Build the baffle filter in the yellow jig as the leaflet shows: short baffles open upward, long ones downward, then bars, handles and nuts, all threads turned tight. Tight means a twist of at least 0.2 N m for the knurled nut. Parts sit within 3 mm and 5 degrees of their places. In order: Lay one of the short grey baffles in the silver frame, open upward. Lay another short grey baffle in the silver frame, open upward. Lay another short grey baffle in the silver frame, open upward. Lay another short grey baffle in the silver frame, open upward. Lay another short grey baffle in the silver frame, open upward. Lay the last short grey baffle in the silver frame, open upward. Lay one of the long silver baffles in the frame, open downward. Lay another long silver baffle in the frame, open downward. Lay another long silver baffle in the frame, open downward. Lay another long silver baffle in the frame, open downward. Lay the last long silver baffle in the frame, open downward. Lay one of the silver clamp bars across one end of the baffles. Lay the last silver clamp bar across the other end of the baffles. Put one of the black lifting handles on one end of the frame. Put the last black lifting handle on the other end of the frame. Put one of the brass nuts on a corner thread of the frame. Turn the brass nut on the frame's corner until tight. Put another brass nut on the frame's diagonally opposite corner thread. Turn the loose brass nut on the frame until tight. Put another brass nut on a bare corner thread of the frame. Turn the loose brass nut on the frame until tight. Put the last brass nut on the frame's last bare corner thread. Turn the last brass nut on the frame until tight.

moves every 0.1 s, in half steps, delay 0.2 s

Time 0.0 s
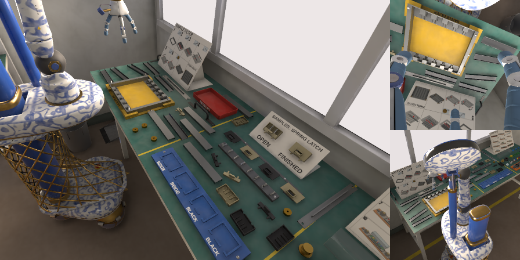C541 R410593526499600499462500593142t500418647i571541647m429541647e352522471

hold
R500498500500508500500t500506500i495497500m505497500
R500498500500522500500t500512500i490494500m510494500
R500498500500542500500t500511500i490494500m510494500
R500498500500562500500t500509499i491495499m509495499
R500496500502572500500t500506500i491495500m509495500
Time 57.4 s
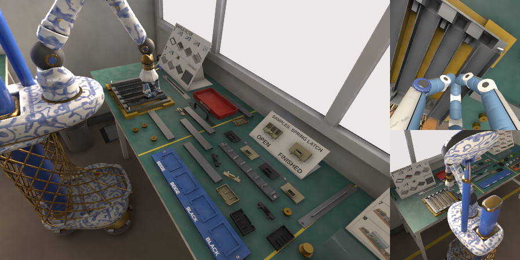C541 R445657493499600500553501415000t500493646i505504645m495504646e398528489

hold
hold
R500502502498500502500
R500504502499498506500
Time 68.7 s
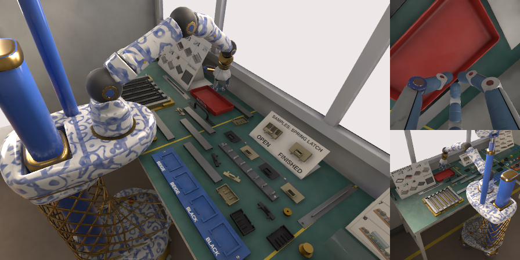C541 R541654509497598519567488573010t500487646i511507647m489507647e489556448

R603504437487530492500
R595512445487528492500
R580522453487524494500t500499500
R552530470491516495500
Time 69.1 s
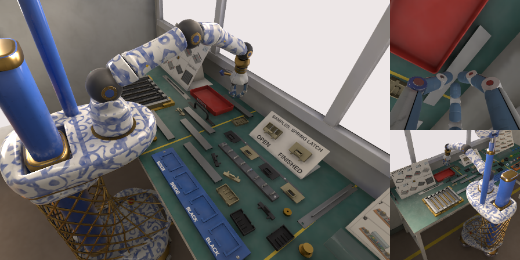C541 R563654496505599509581491559010t500487646i511507647m489507647e495567448

R526532486
R508520497
hold
hold
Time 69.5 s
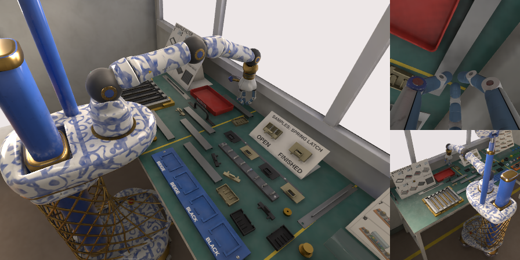C541 R570660491507600505584491553011t500486646i511507647m489507647e498578448

hold
Rt500493499i504501500m496502500
R500500500t500492499
Rt500491500i503501500m497501500
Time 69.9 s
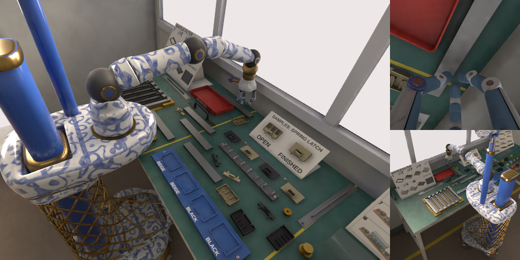C541 R570660492508600505584491553011t500486646i511507647m489507647e498578448

Rt500488501
Rt500487501
Rt500487501
Rt500487500
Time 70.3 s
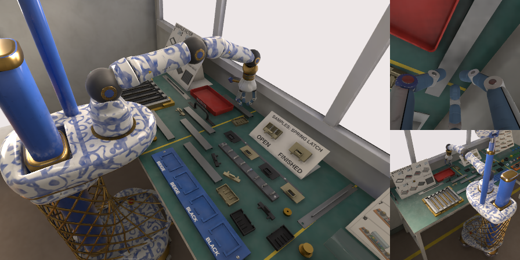C541 R570660492508600505584491553027t500470647i515508647m485509647e498578448

Rt500487500
hold
hold
hold
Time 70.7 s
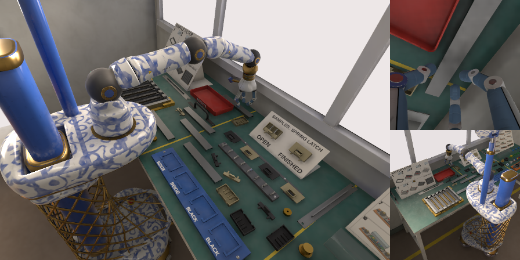C541 R570660492508600505584491553036t500456647i515508647m485508647e498578448

hold
R502516502
R505534503
R505538503
R502530502
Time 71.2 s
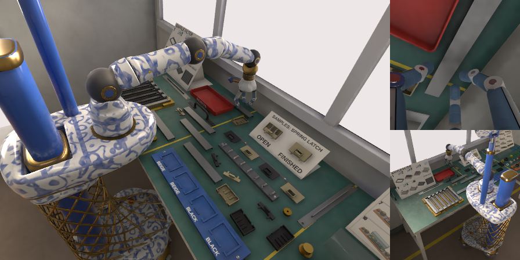C541 R570661492508600505584491553038t500453647i515508647m485508647e498579448

R500516500
R500506500
hold
hold
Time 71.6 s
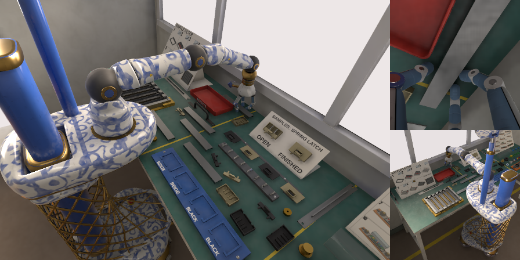C541 R571668492507600505584491553038t500453647i515508647m485508647e499585448

Rt500511500i495497500m505497500
Rt500511501
Ri495497500m505497500
Rt500506501i495497500m505497500
Ri495497500m505496500
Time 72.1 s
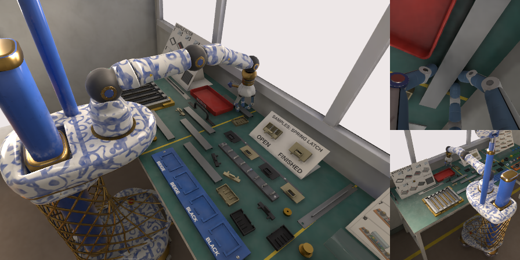C541 R571668492507600504584492553029t500460648i512507648m489507647e499585448

Ri495496500m504495500
Ri494494498m505494498
Ri492492495m507491496
Ri494492495m507491494
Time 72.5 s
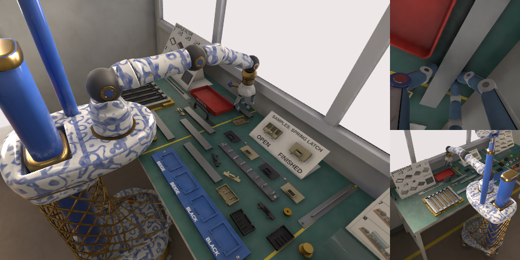C541 R571667492507600504584492553024t500459649i508506649m492506649e499585448

hold
hold
Ri501500498m500500498
R500502500i502501499
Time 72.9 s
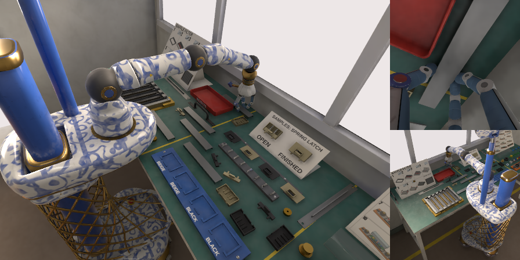C541 R571667492507600505584491553022t500459649i507504647m493504647e499585448

R500486500i503500499
R500466500i501497499m501497498
R500446500i500495499m501494499
R495438497500502500500i498493499m500492500
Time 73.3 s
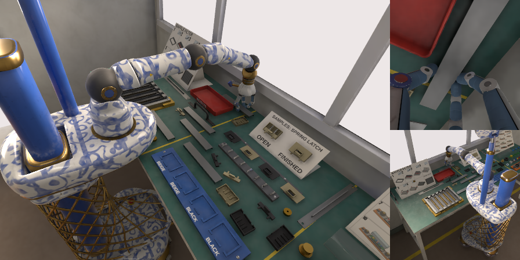C541 R571666492507600505584491553024t500460649i508507646m493507646e499584448

R477440485500514500500
R453448471502530502500
R422462452502546502500
R401478437502558502500
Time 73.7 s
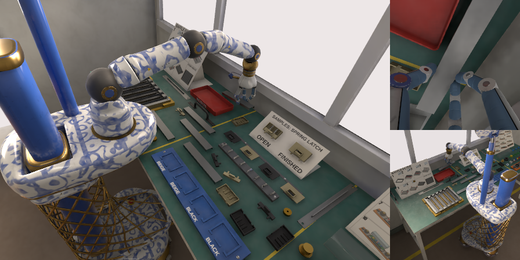C541 R568654490508600505588491547023t500458649i508504647m493504647e497572447

R390488428500562502500
R387492427501564504500
R388494429503566504500
R390494430502566502500
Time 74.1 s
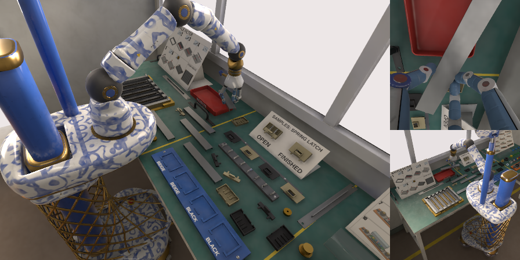C541 R545649475510599503599490502023t500458649i508504647m493504647e480540443

R390494430500566502500
R390494430501566504500
R390494430500564502500
R392494430500564502500
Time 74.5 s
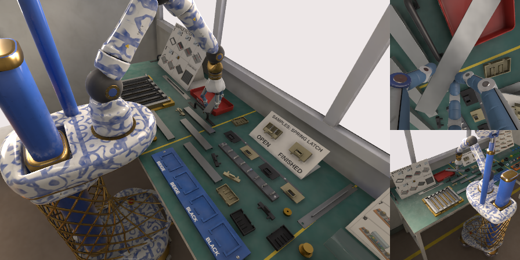C541 R521648460510599500589491456023t500458649i508504647m493504647e464526439

R399494435500560502500
R410496443500554502500
R433498458498540502500
R457498472498526502500
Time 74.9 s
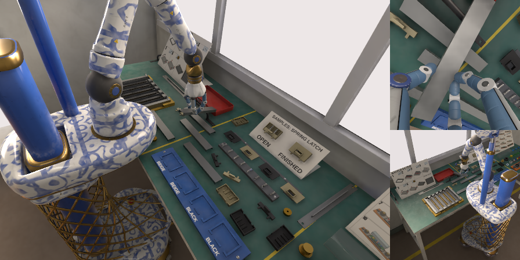C541 R500647447510599497562492422023t500458649i508503647m492504648e450517433

R480500487498514500500
R493500495
R500500500498500502500
hold
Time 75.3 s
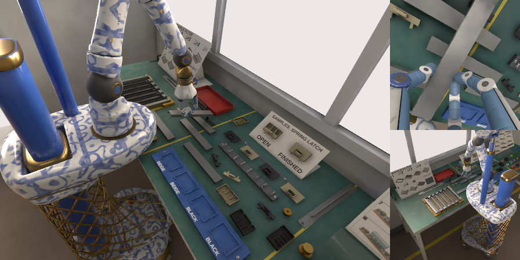C541 R494647443510599496552491415023t500458649i508503647m492504648e446516431

hold
hold
B499502500
B497507500
B494513500
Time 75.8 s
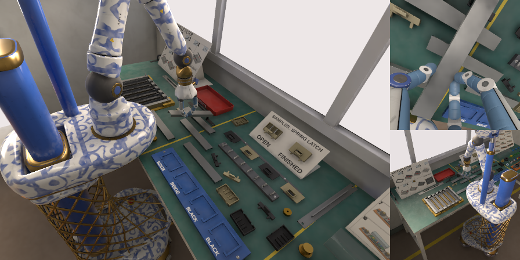C541 R494647443509600495552491415023t500458649i507503647m492504648e446516432

B491518500
B489523500
B487528500
B485532501
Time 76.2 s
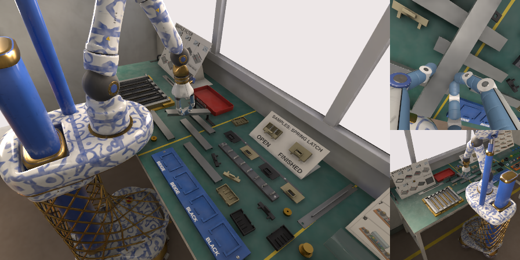C541 R490647446509600495552491415023t500458649i507503646m491504648e442516435

B484535501
B483538500
B481540500
B480541500
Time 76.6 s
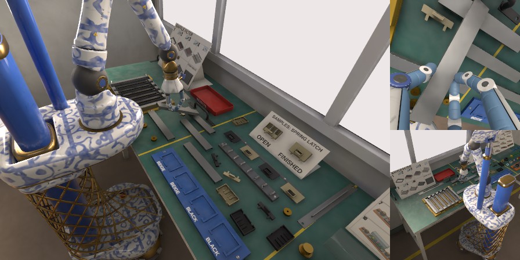C541 R478647454509600495553491415023t500458649i507503646m492504648e430516443

B480542500
B481542501
B481542501
B481540500
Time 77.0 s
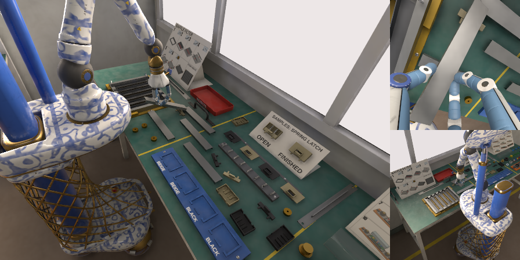C541 R460647465509600495553491415023t500458649i507503646m492504648e410516456

B482537500
Ri500501500m502501499 B484534500
Ri501500500m504502497 B486531500
Ri502499501m505503497 B488527500
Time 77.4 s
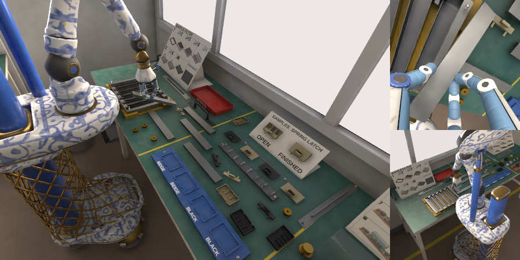C541 R446646474509599495553491415023t500458649i506504646m491503648e398516463

Ri503495500m506500496 B490522501
Ri504491500m503498498 B492517501
Ri502490499m501497500 B494512500
hold
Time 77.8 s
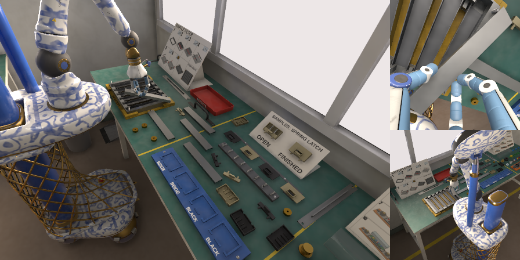C541 R435647481509599495553491415025t500460649i506509647m493507646e388516470

hold
hold
Ri502491498m501498500
Ri502490497m501497499
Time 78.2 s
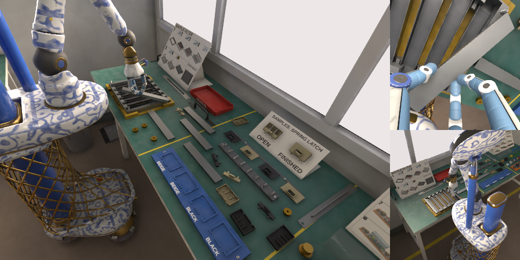C541 R433647483509599495552491415025t500458649i506509647m493505647e385516472

Ri501489497m502496499
Ri500489496m503495498
Ri499488496
Ri498488497m504495498
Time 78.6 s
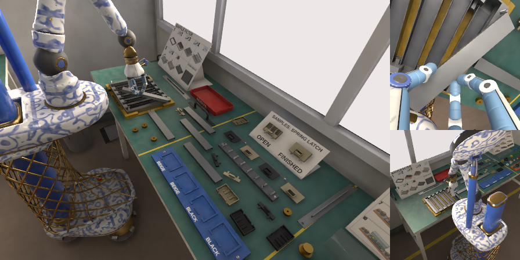C541 R433647483509599495552491415025t500458649i506509646m492504647e385516472

hold
hold
R498520500
R496540503
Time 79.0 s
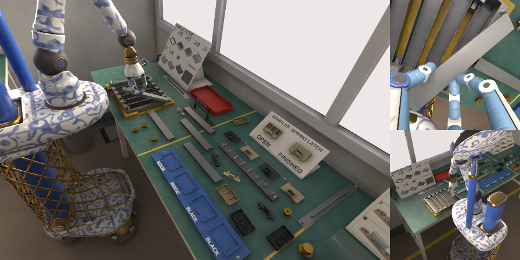C541 R433647483509599495552491415024t500456649i505507646m492503647e385516472

R497546505
R496540503
R496524501
hold
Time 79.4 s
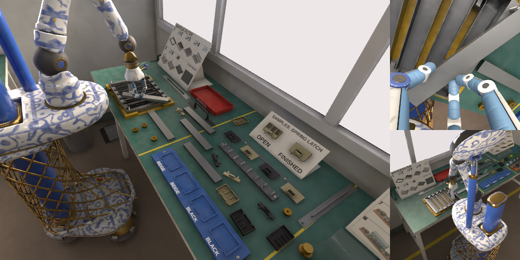C541 R432654483509599495552491415024t500456649i504507646m492502647e391520478

R500500502502498500500
hold
R500500500
hold
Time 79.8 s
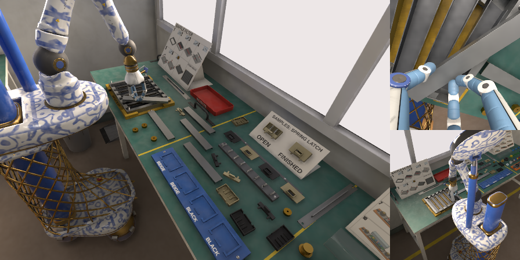C541 R432656483509600495552491415024t500456649i504507646m492501647e392521478

R498500500500502500500
R498498500500508500500
R498498500500516500500
R498500498500522500500
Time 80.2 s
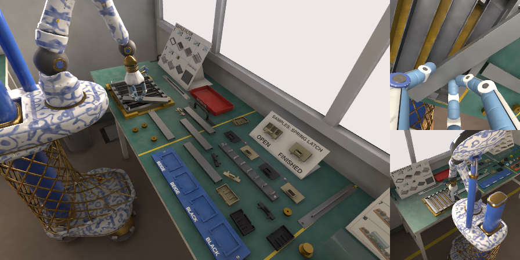C541 R432656483509599495551491414024t500456649i504507646m492501647e392521478

R496500499500524500500
R496500499500524500500i503496500m500503500
R498498498500518500500i504495500
R500500500500512500500i504494499
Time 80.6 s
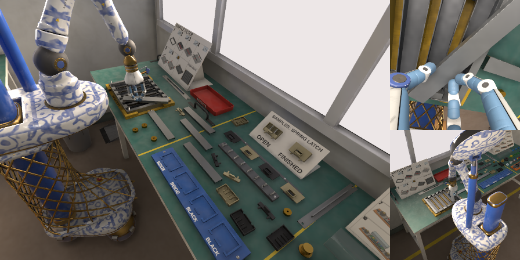C541 R431656483508599494537491407023t500457649i506505647m493501647e391521480

R500500500i501491498
Ri499488496
Ri496487495
R500498500500500500500
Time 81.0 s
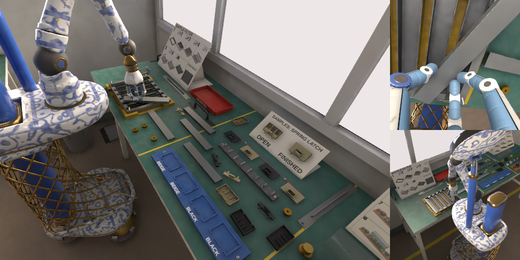C541 R431656483508599493529491405024t500459649i509507648m493503647e390521481

hold
hold
R493500497500510500500
R487500494500518500500
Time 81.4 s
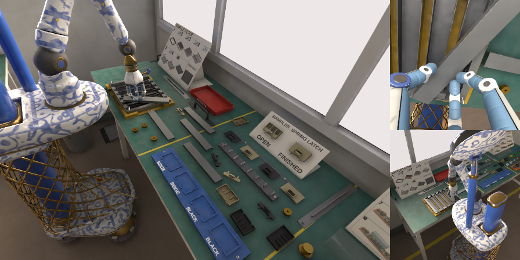C541 R431656483508599493529491405024t500458649i509506647m493503647e390521481

R482500491500518500500
R482500489500514500500
R482500489500510500500
R482498491500506500500
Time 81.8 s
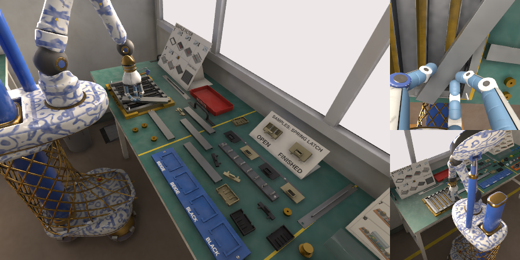C541 R427656481507599492518491402024t500458649i509503647m493504647e388521481

R480500489500506500500
R482500489
R487504492500504502500
R493508495
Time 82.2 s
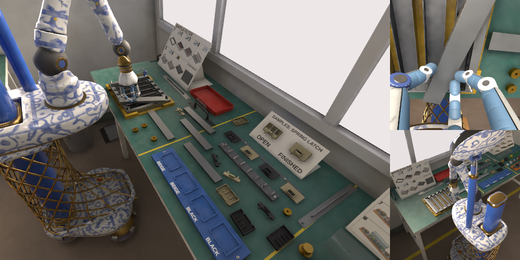C541 R424656479507599492513491401023t500459649i510502647m493504647e387520480

hold
hold
hold
R501500496500508500500
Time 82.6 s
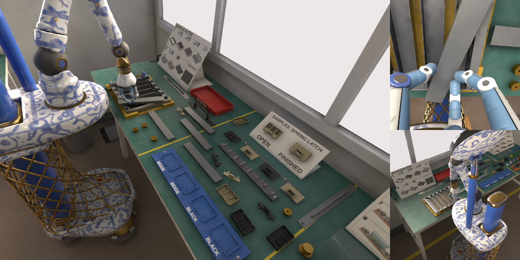C541 R423657478506600492512491401023t500459649i509502647m493504647e387520480

R502498489500516500500
R504498487500516500500
R504500489500514498500
hold
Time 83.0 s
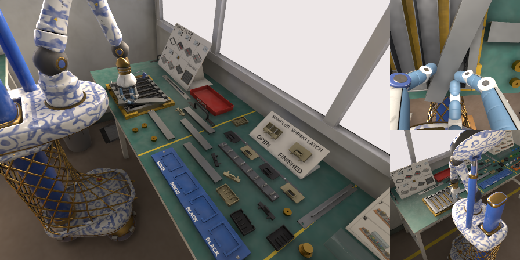C541 R423657477505600492504491400023t500459649i509502647m493504647e388520480

R500502498500504500500
R500500500
hold
Rt500489499i505504500m495503500
